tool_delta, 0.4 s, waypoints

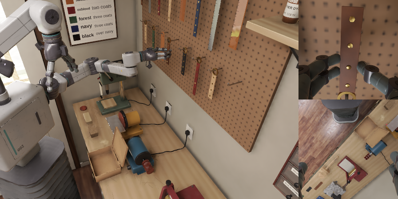R -327 457 743, 0 100 0, 33 0 94, 126, tips 0 -75 146, 12 74 147, -12 74 147. L 110 573 1228, 91 0 42, -42 0 91, 24, tips 0 22 145, 12 -19 146, -12 -19 146. Camera 1232, 0 60 80, 100 -1 0

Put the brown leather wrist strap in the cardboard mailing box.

R500500500500500500500 L500492438502505503486t500494498i500504499m500504499
